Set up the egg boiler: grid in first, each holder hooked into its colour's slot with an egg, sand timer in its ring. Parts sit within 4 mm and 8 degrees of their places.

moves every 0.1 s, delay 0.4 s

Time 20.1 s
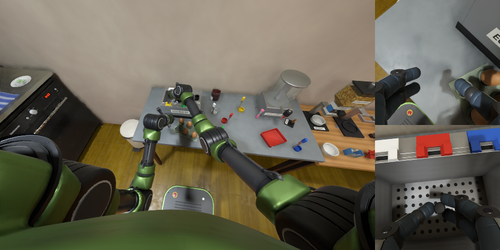C559 R484674412508587549599498486008t500487646i512513646m488513646e529622302 L465671355477591535584500555046t500532645i512469646m488469646e448657249

Rm500501500
hold
R500493499
R500483499
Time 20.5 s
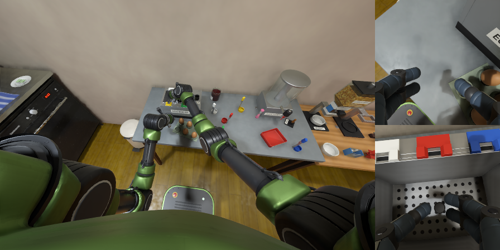C558 R483674412508587549599498486021t500481646i512519646m488520646e529622302 L465671355477591535584500555046t500532645i512469646m488469646e448657249

R502473495
R505468489
R511469477501501500500t500492500i500509500m500508500
R518473462502503500500t500489500i500511500m500511500
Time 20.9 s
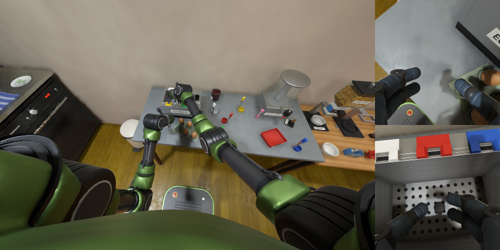C559 R483673412508587549599498486025t500478646i512520646m488520646e529622302 L465671355477591535584500555046t500532645i512469646m488469646e448657249

R525479447502504500500
R529481436502505500500
R531484431502505500500
R532488428502505500500
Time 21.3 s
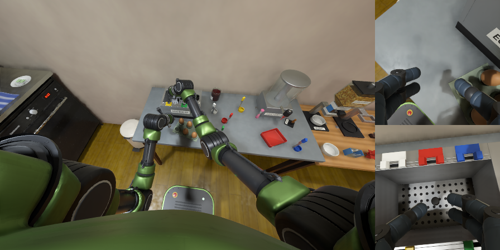C559 R486663407509586550599498486031t500475646i512524646m488524646e530625299 L465671355477591535584500555046t500532645i512469646m488469646e448657249

R533493428502505500500
R533498427501506500500
R533505429501506500500
R531514432501505500500
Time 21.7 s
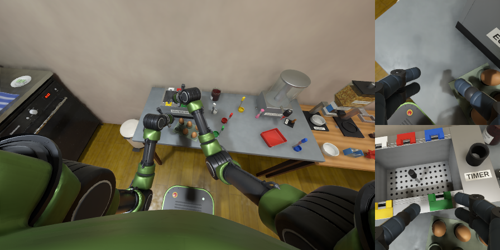C558 R495656386511585552598499481046t500468646i512531646m488531646e537641283 L465671356477591535584500555046t500532645i512469646m488469646e448657250

R526529443501504499500
R518545459501503499500
R511551476
R505546489
